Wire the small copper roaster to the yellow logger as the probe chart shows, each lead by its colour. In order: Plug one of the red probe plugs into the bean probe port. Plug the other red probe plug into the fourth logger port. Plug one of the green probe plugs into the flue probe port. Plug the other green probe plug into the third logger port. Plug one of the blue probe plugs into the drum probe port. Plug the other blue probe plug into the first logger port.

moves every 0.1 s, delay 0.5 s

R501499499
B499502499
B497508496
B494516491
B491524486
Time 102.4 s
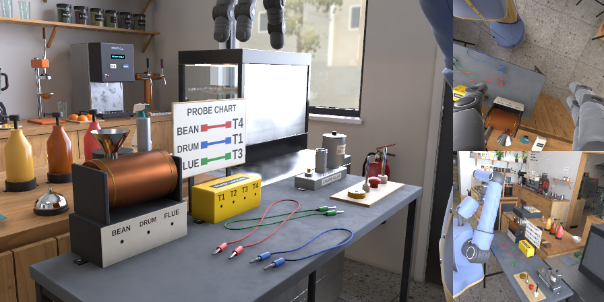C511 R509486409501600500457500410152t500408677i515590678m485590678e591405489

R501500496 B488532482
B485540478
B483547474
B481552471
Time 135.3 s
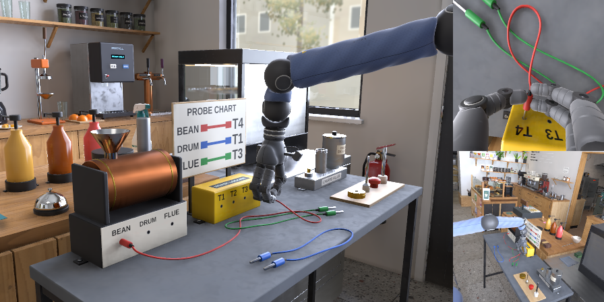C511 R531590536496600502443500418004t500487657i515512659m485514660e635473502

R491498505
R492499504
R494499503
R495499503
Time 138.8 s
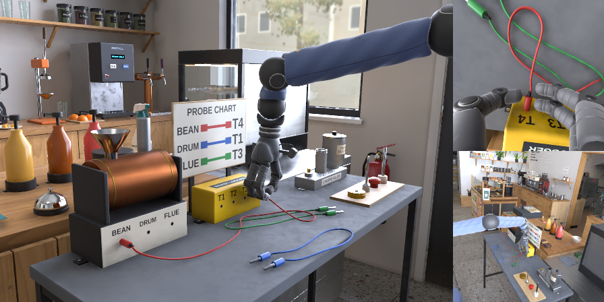C511 R529587538496600503442500418021t500478659i515521660m485521660e634472501

R517496496498527501500e520508504
R517497497498528502500e520510505
R516498497498528502500e520511505
R515498497498528502500e520510504
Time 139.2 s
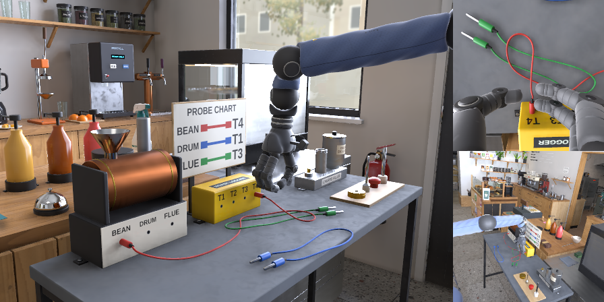C511 R536581535495600502425498433021t500478659i515521660m485521660e643472502

R515498496498527502500e518501500
R515498497499527502500e517495497
R515497496500528502500e519500499
R515499496500528502500e519506501
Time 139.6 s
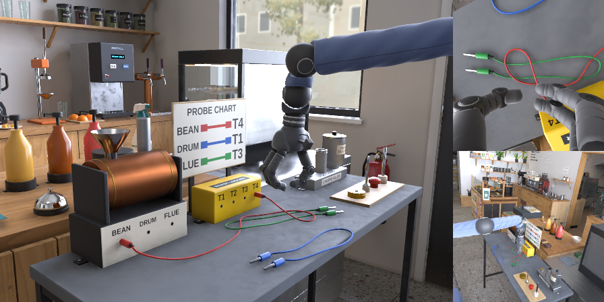C511 R543580533494600502405495468021t500478659i515521660m485521660e652474503

R515499497499527503500
R516500497500527503500
R516499496500528502500
R516499496500527502500e515506500
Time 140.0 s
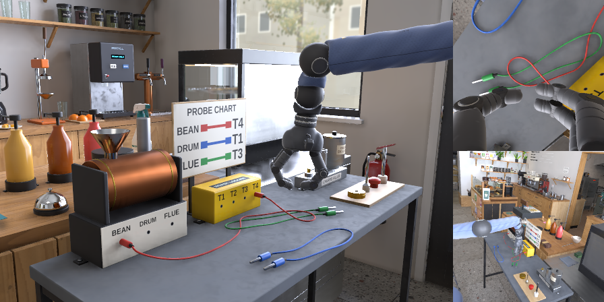C511 R550580533491600504401491514021t500478659i515521660m485521660e663475503

R517500496501527502500
R518500496501527502500
R518501495501525502500e513497497
R517502496501521501500e510491495
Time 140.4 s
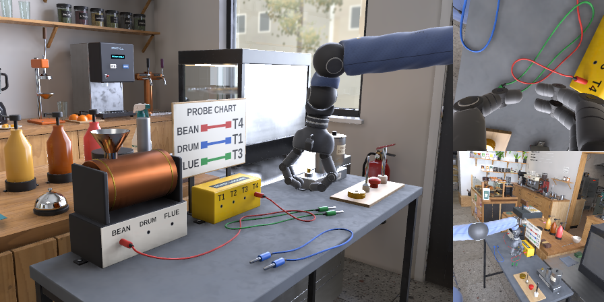C511 R557581532490599508415487552021t500478659i515521660m485521660e671478503

R514505496501515500500e508496497
R511510497501509500500e507505500
R507509498500504500500
R504504499
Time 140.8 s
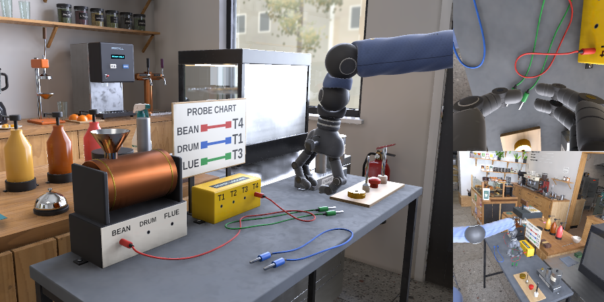C511 R564581530491599512439485578021t500478659i515521660m485521660e677479503

R501500498500500500500
hold
hold
hold
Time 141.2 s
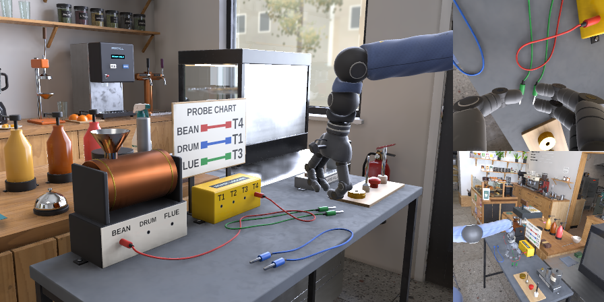C511 R570584529493598516459482590021t500478659i515521660m485521660e681478501

hold
hold
hold
R499498499
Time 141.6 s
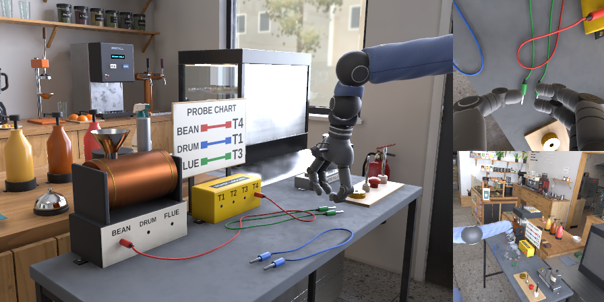C511 R571585529493599516460483590021t500478659i515521660m485521660e681478501

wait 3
R500508498
R500518497499499499500
R500524497
R500524498499499500500e498512505
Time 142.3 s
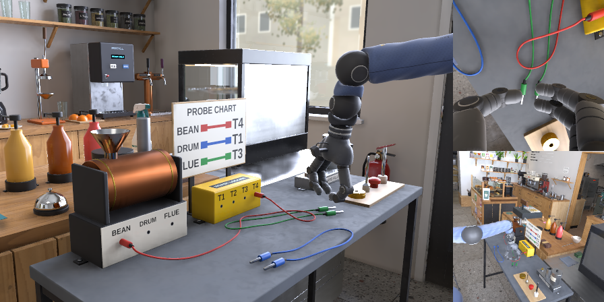C511 R570585529493599516460483590021t500478659i515521660m485521660e681478501

R501519498
R500512498
R500506498
hold
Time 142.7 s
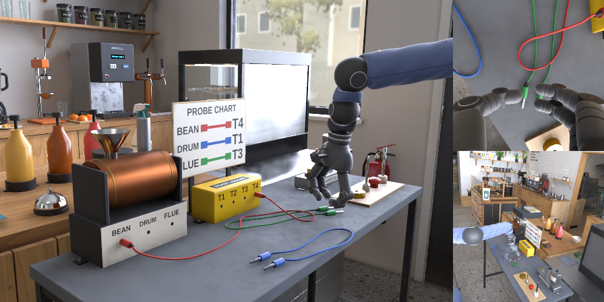C511 R570590529494599515459484590021t500478659i515521660m485521660e680480502

hold
hold
R500500499t500503500i500496500m500496500
R500501499t500504500i500495500m500495500
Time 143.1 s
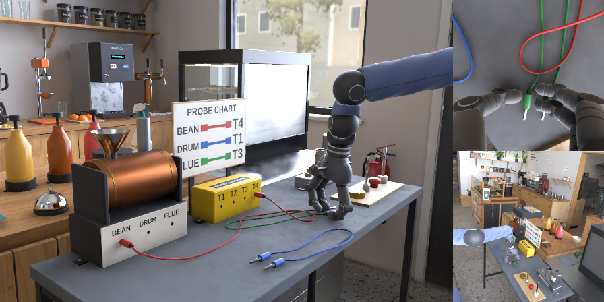C511 R571598529493599514458485590020t500478659i515521660m485521660e679483504

Rt500504500i500495500
Rt500503500i500495500m500496500
Rt500502501i500495500m500496501
Rt500502501
